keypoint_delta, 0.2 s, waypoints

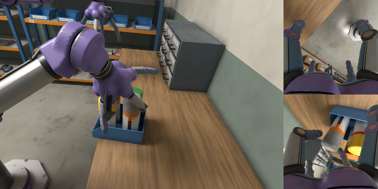R -2 339 436, 43 81 41, -69 0 73, 81, tips 0 -50 178, 134 0 167, 0 50 178, -135 0 167. L -215 276 914, 0 100 0, 6 0 -100, 195, tips 0 110 179, 110 0 179, 0 -110 179, -110 0 179. Camera 1387, 6 58 81, 100 -10 0

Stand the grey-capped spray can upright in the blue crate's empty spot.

R499494500503500497497500503t500500500i510500492m500501500r490500492 L500500500
